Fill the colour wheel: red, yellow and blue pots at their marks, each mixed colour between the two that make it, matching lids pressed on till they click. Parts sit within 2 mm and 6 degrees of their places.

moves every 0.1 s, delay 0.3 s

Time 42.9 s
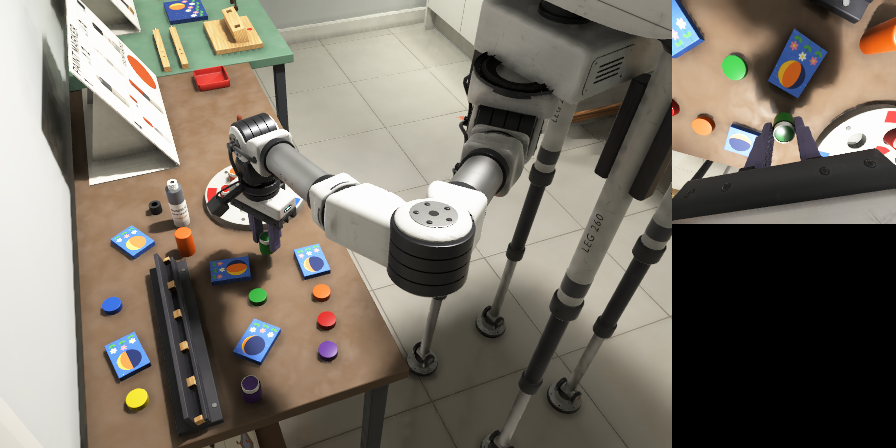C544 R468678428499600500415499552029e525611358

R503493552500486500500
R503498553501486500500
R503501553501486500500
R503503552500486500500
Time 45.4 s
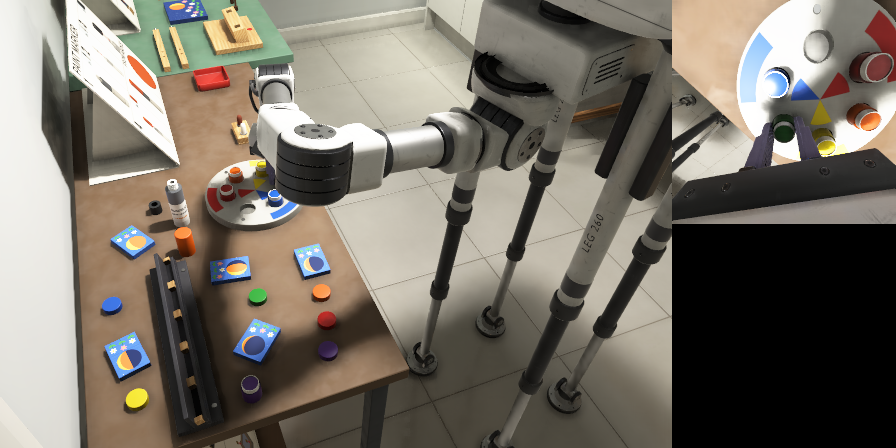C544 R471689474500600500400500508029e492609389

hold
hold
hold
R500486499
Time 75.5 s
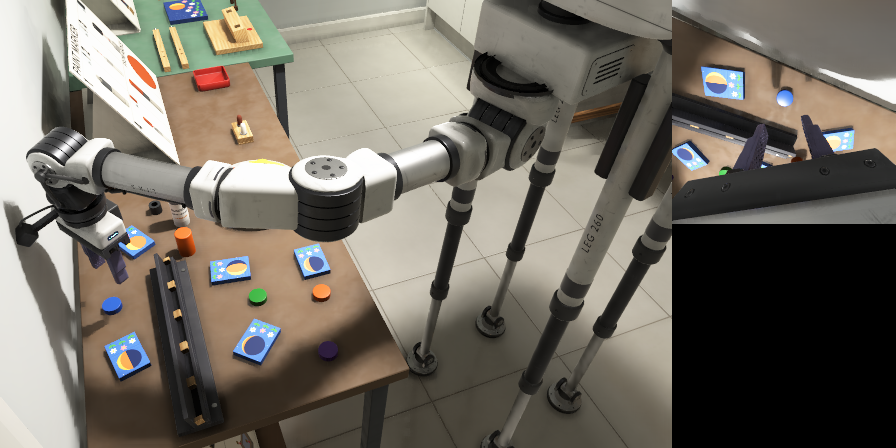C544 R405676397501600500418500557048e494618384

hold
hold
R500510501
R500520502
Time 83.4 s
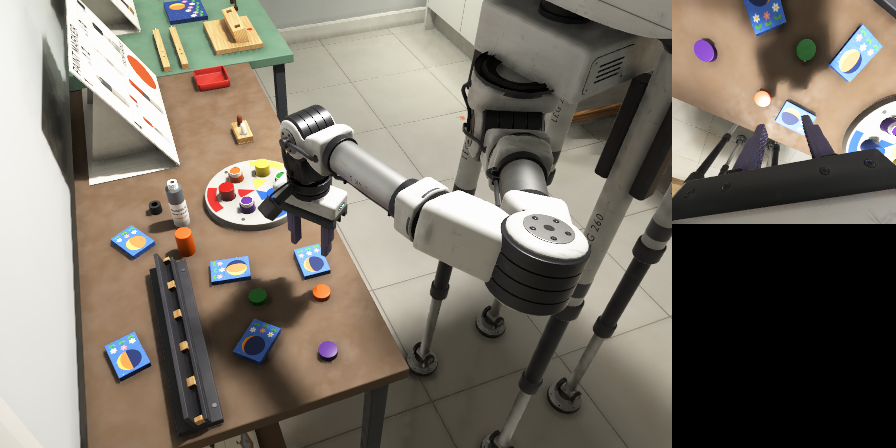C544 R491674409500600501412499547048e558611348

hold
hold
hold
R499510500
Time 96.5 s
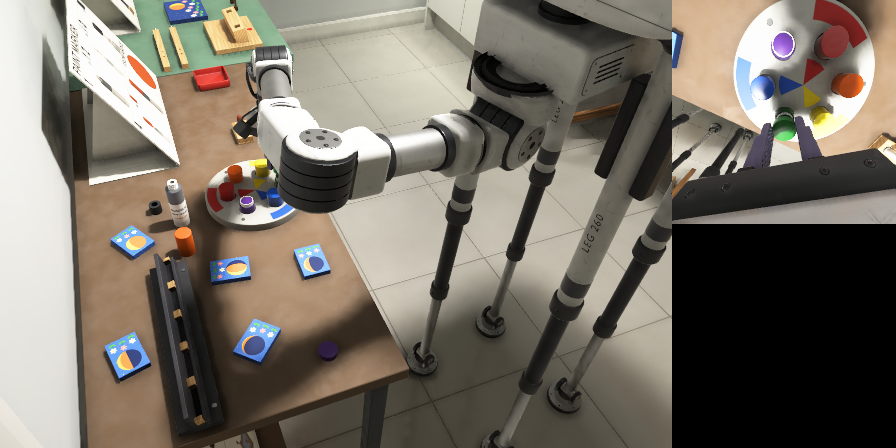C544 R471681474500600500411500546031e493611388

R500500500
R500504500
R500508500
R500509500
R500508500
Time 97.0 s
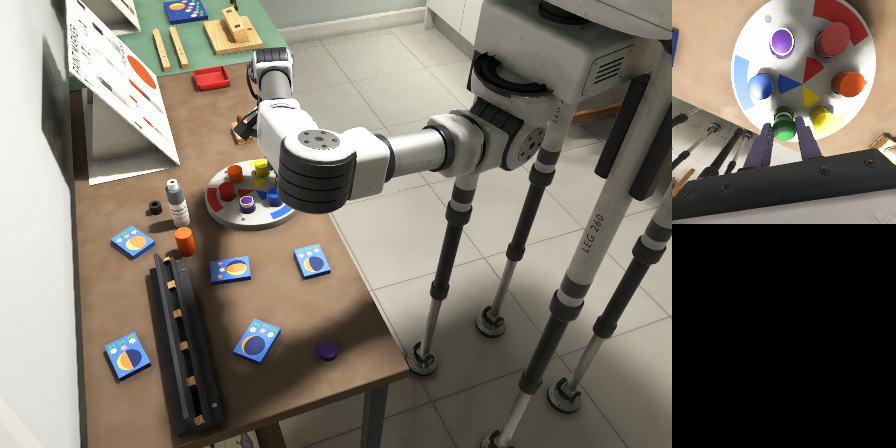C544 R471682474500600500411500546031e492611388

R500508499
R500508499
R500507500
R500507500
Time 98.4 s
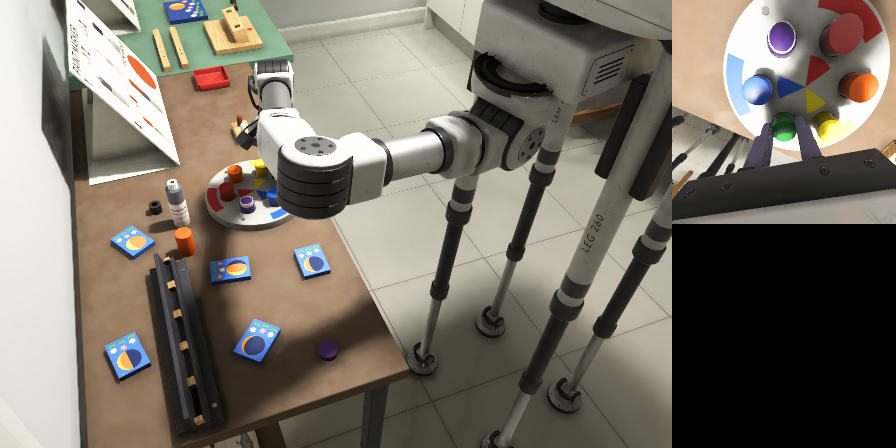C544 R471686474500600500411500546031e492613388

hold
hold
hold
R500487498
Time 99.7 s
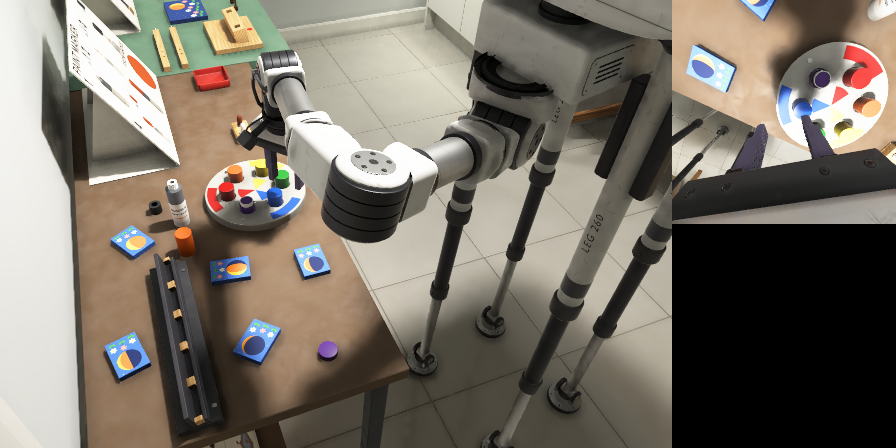C544 R477673450499600501411499546048e512607367

R513501448e551509475
R513501449
R513500449
R514500449
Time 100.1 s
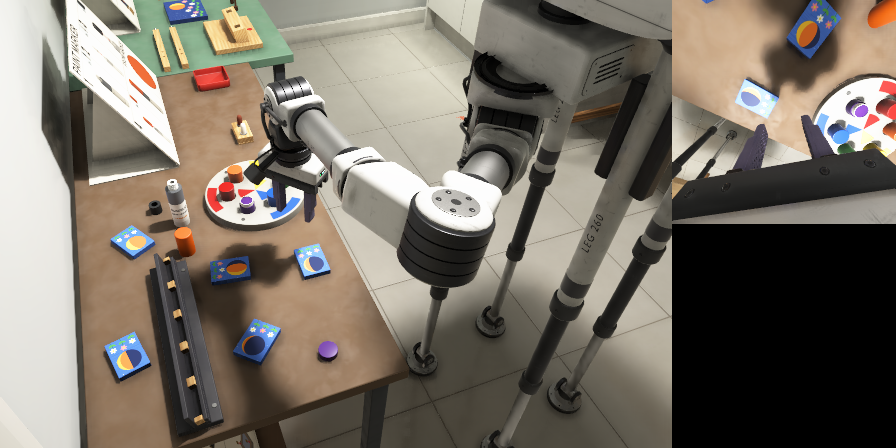C544 R483673428499600501411499546048e535610354

R513500449
R513500448
R513500448
R513501449
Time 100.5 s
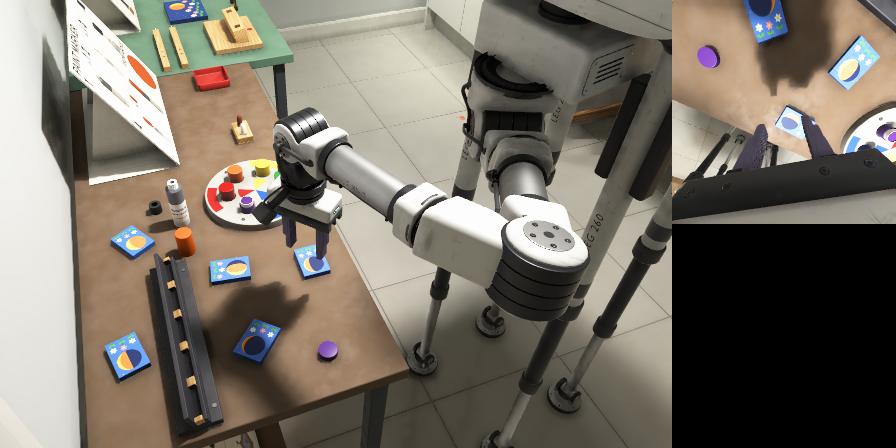C544 R489673403499600501411499546048e558613348

R512504450
R512509453
R509515466
R505517481
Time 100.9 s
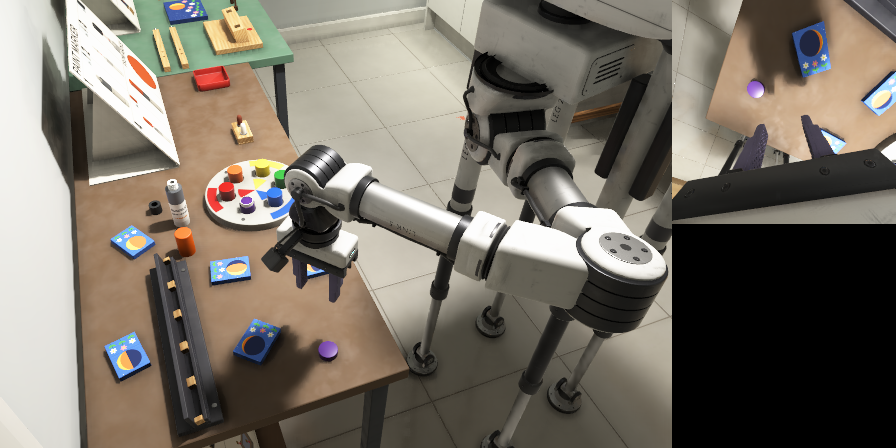C544 R494674384499600501411499546048e577616347

R501512493
R500504498499500500500
hold
R500500500
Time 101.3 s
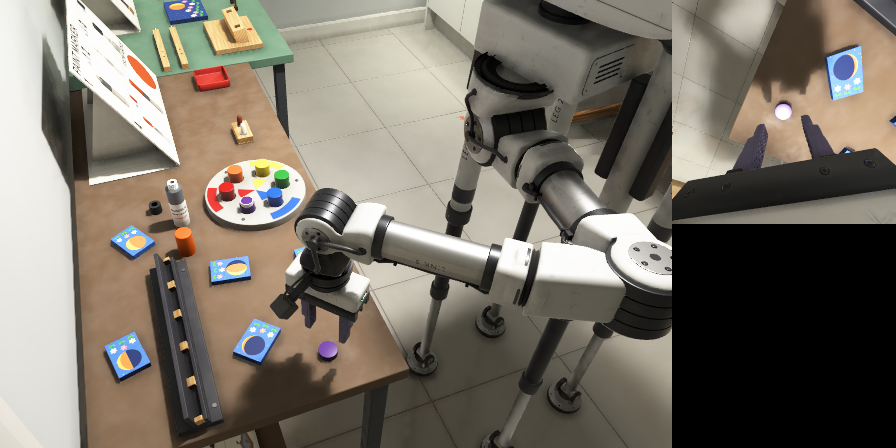C544 R497680374500600501411499546048e583620348

R500502500
R500510501
R500518502
R500525502
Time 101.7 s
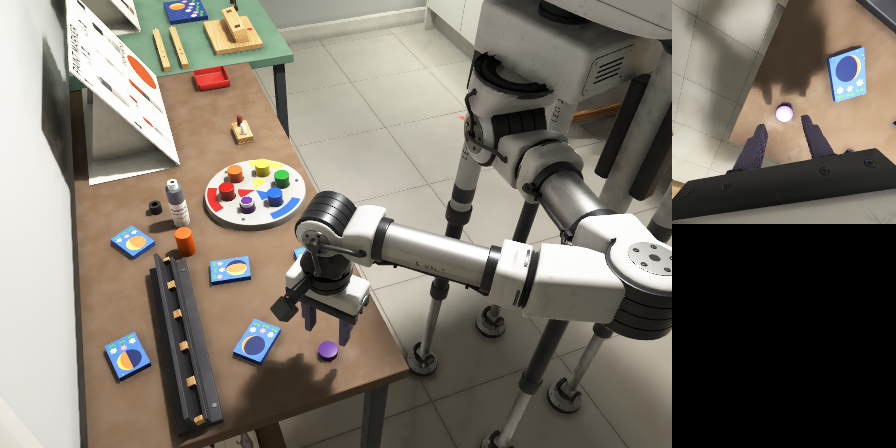C544 R497680374500600500411500546048e583620348

R500527501
R500522500
R500514500
R500507500
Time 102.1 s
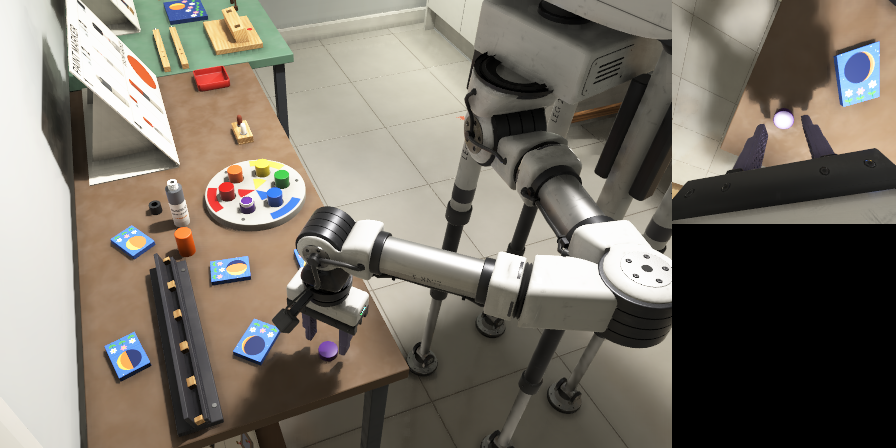C544 R497690374500600500411500546048e582624347

hold
hold
R500500500500500500472
hold
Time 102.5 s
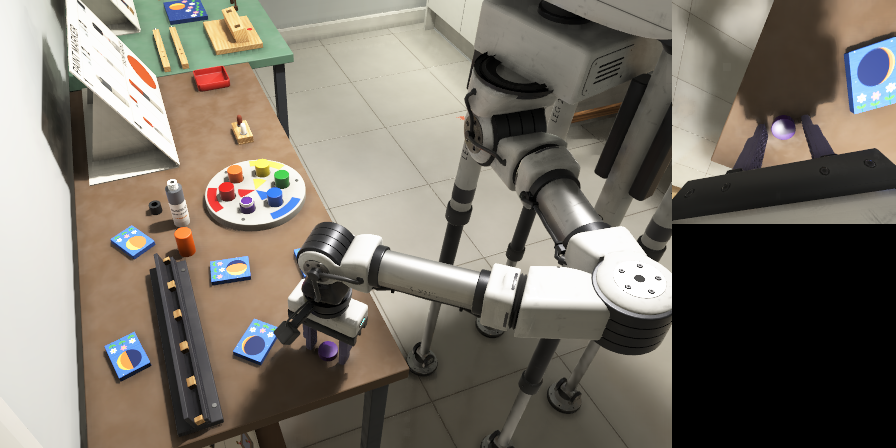C544 R497694374500600500411500546048e582626347

hold
hold
hold
hold
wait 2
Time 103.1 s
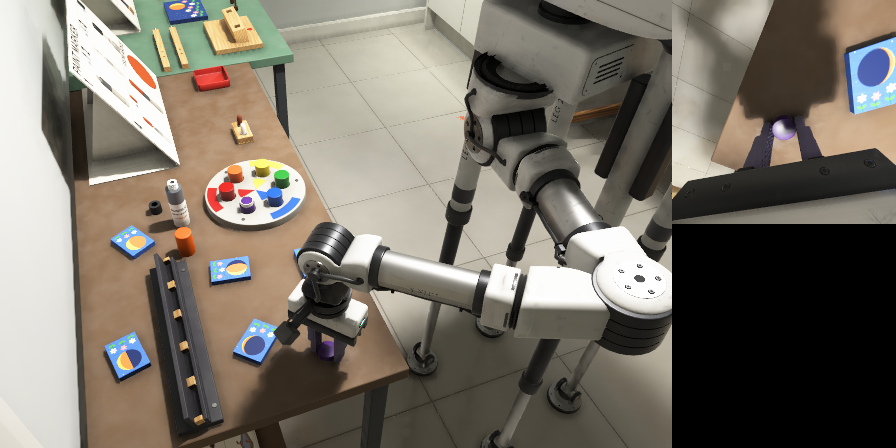C544 R497694374500600500411500546030e582626347

R500486500
R499472502e498489501
R495462510
R490460520
R483470533
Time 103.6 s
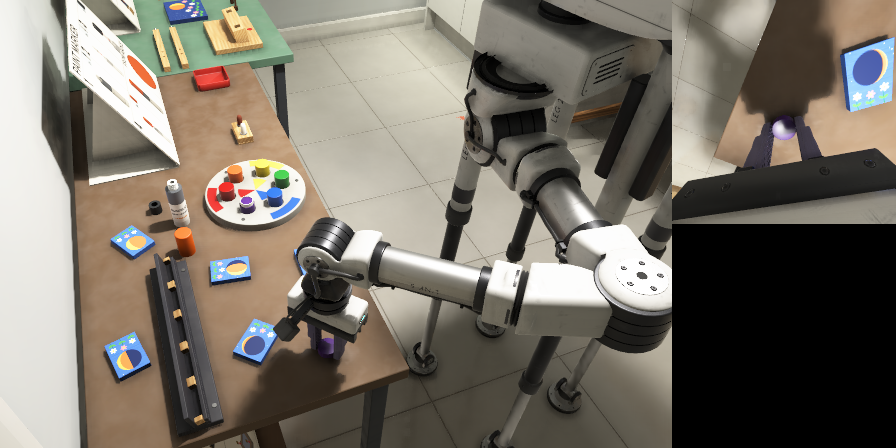C544 R496686375499600500411500546030e582624348

R478486543
R475496548
R475499548
R476500548
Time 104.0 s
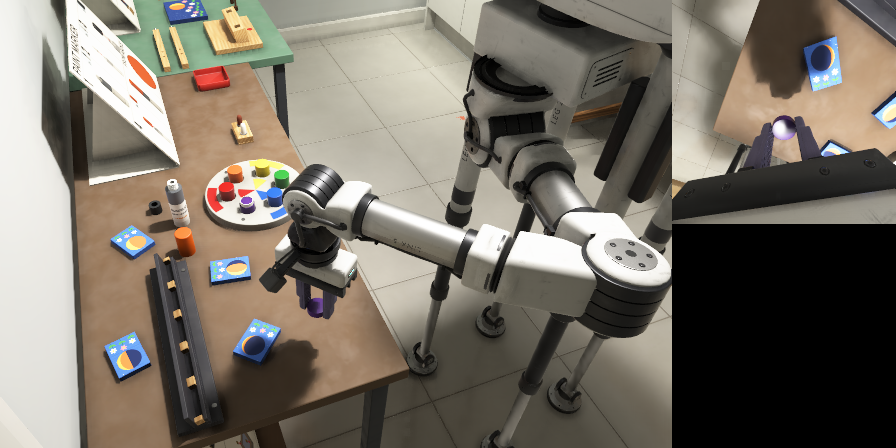C544 R488675390500600500411500546030e570616347

R475500549
R475500549
R475500548
R475500548e447499520
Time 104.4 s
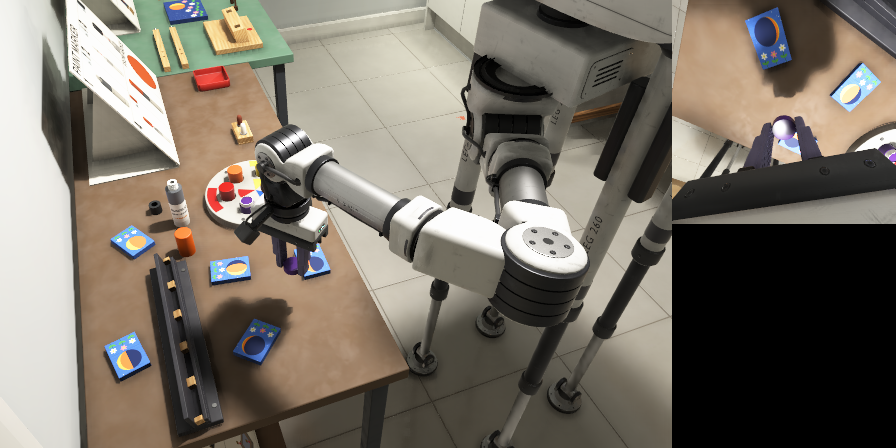C544 R479675408500600500411500546030e547614350

R475500548e448502523
R475500549
R475501548
R475502548
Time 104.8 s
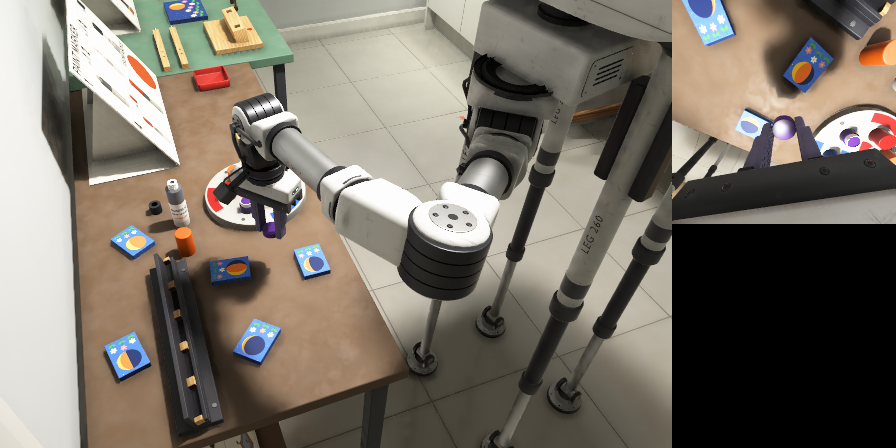C544 R468675429500600500411500546030e523613359

R477506545
R483513533
R490517519
R496511507
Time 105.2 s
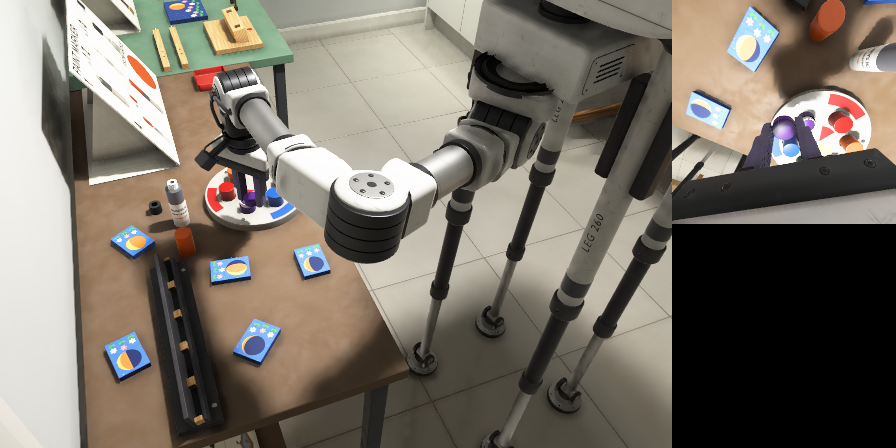C544 R458676450500600500411500546030e504613373

R499504502
hold
hold
R500503499
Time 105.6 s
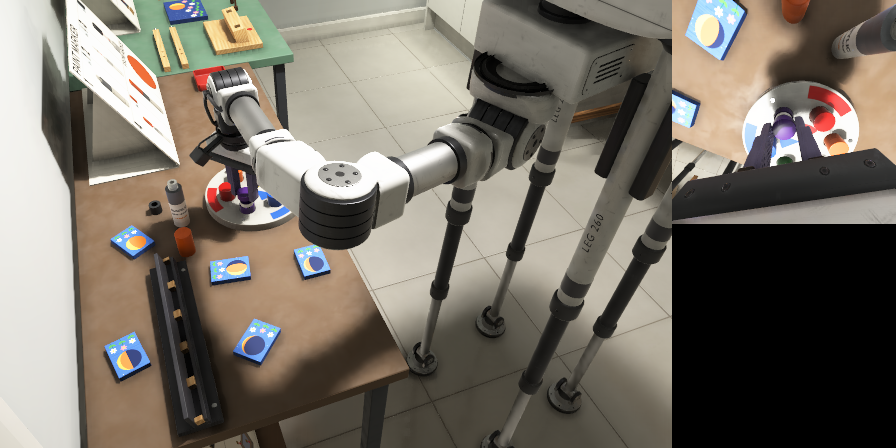C544 R455681455500600500411500546030e499616377

R500507499
R501509499
R501508500
R500508500
R500508500
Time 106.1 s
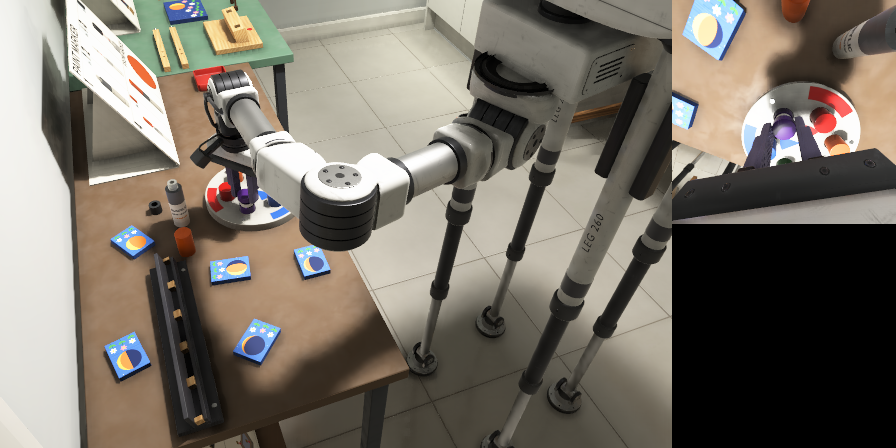C544 R455684455500600500411500546030e500617377

R500507500
R500508500
hold
hold
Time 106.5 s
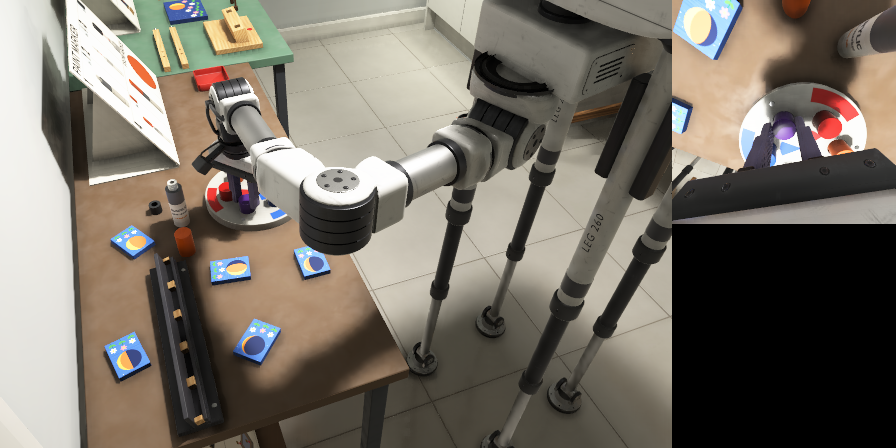C544 R455686455500600500411500546030e499618377

R500505500
R500501500500500500518
hold
R500501500
hold
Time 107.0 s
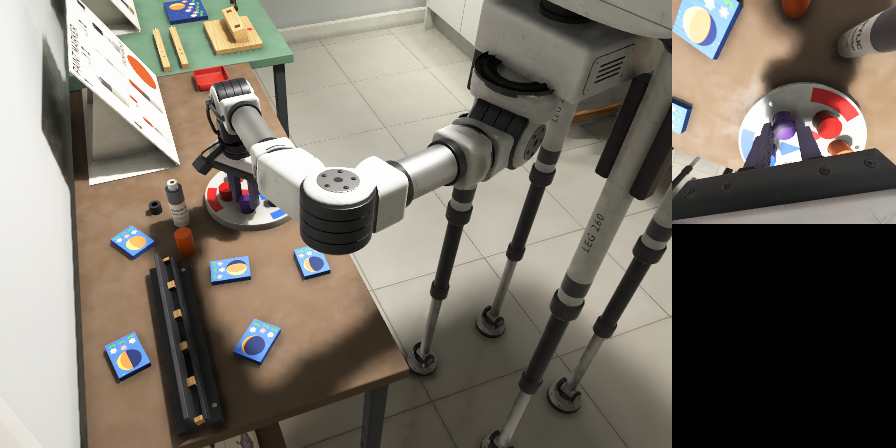C544 R455686455500600500411500546030e499618377

hold
hold
hold
R500500500
hold
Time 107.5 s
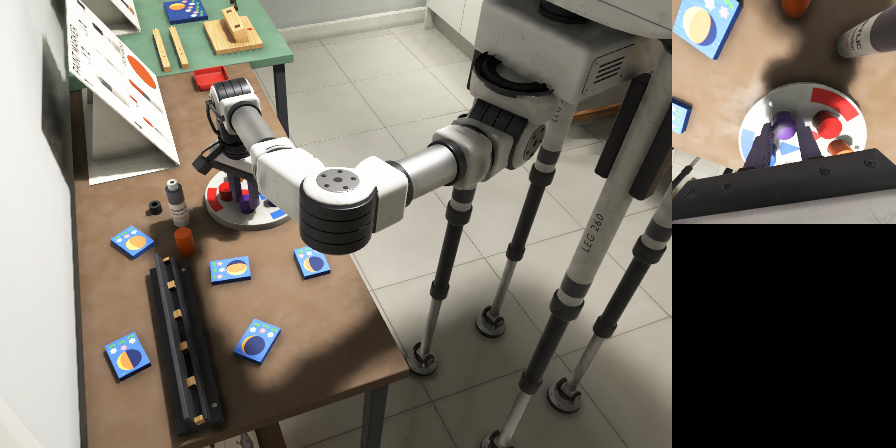C544 R455686455500600500411500546041e499618377

hold
R500488500
R500475500
R500463500
R500456500500500500540
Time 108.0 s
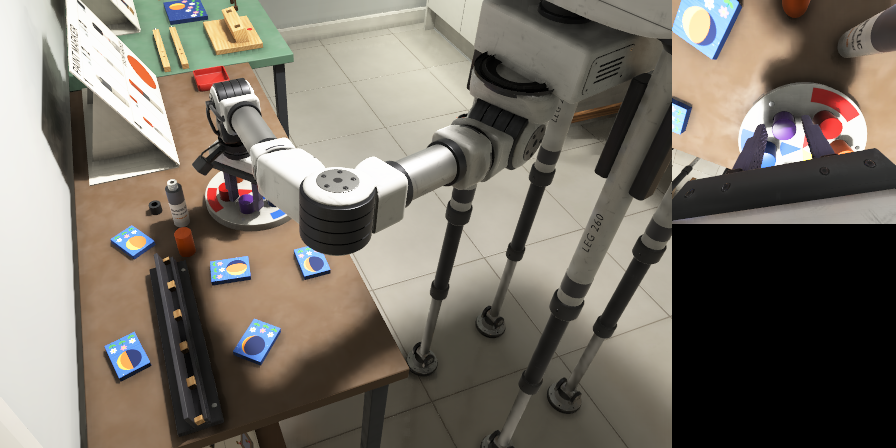C544 R455684455500600500411500546048e499617377

R500452500500500500540
R500454500500500499540
R500463500500500499540
R500474501500500500540
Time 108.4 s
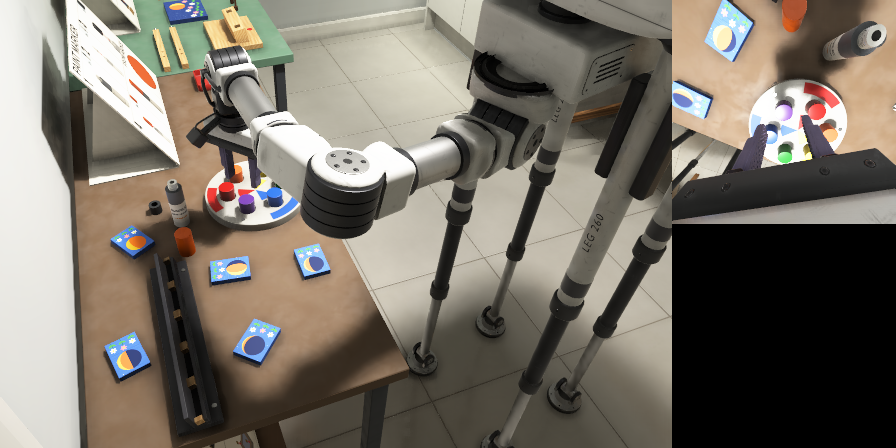C544 R455666455499600500411499546050e501608377

R500486500500500500531
hold
R500500500
hold
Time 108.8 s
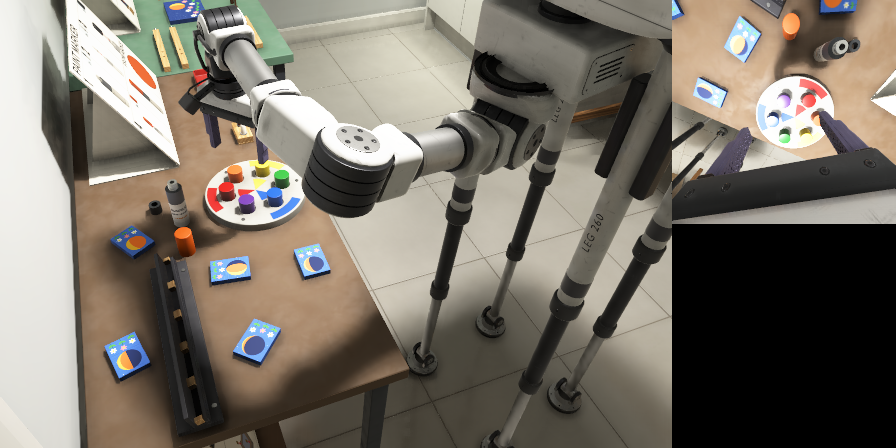C544 R455654455500600500411500546110e502602378

hold
hold
hold
hold
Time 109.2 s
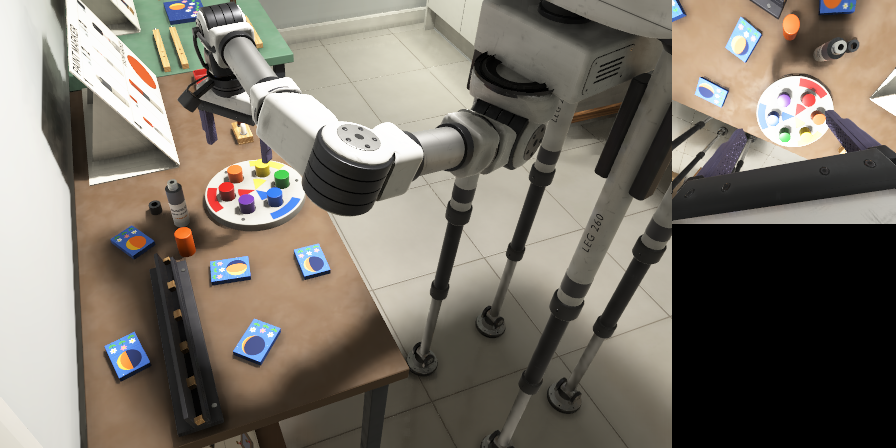C544 R455654455500600500411500546110e502602378

hold
hold
hold
hold
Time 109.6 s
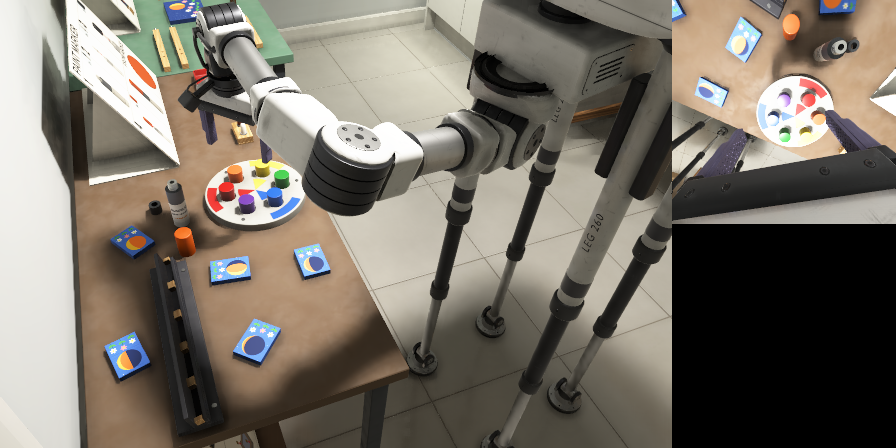C544 R455654455500600500411500546110e502602378

done
